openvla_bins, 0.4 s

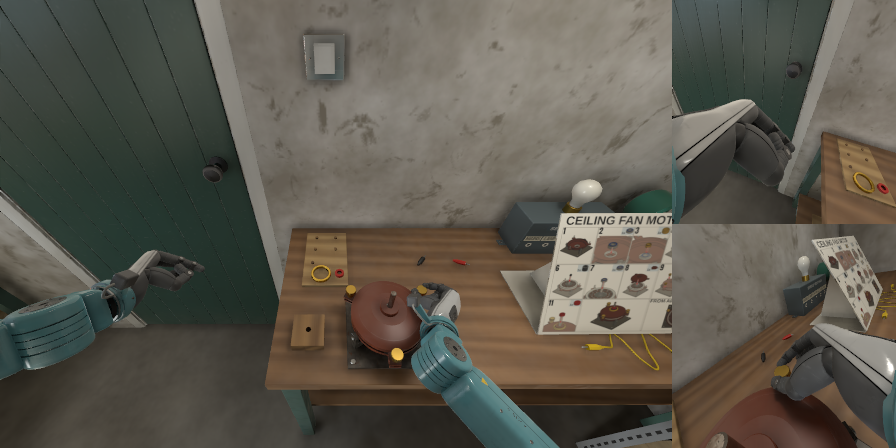R 202 157 613, -29 -10 95, 94 -23 26, 5, tips 13 34 123, 17 64 126, 7 44 65. L -285 95 530, 63 17 76, 57 56 -60, 0, tips 21 -44 80, 18 -48 124, 6 -44 74. Base. Head 0 43. Camera 630, 0 -73 -68

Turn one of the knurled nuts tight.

128 128 129 128 138 136 0 129 128 128 128 128 128 128 129 126 128 128 128 128 128 128 0 128 128 128 128 128 128 128 128 128 128 128 128 128 128
